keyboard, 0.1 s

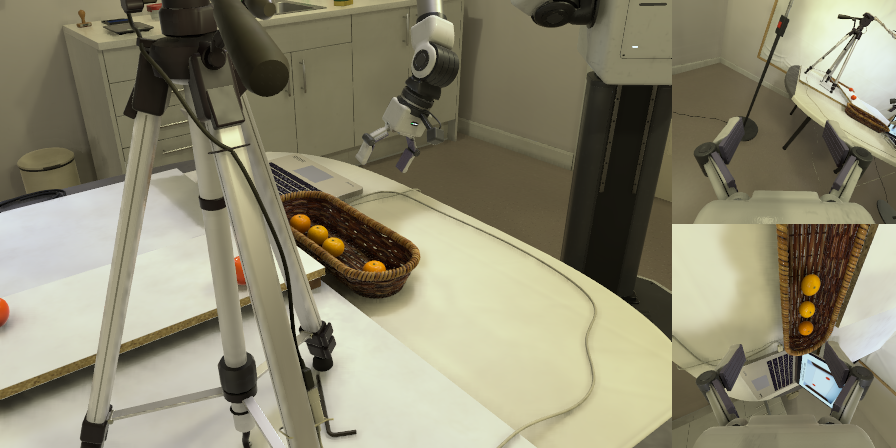R 72 453 1134, -46 89 0, -76 -39 -51, 96. L 968 423 893, -75 13 -65, -64 -41 66, 96. Camera 612, -2 45 89, 100 4 0

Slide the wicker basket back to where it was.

R> d1 r2
